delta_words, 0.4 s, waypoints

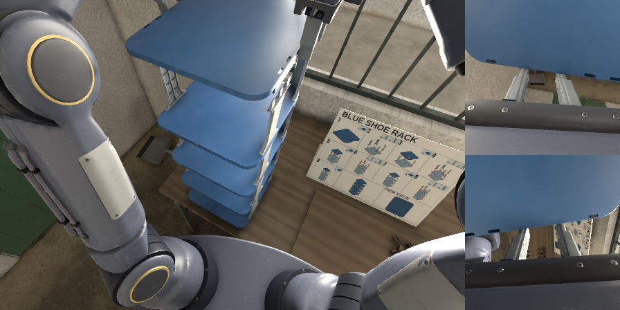R 126 201 345, 5 98 17, 49 -17 85, 39. L -115 201 479, 12 98 13, -48 17 -86, 39. Base. Camera 834, 0 84 54, 100 0 0

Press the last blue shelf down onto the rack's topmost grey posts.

R left 5 down 4 near 2 tipleft 2 close 1 L right 8 down 3 near 6 tipnear 1 cw 1 open 1 B500500500
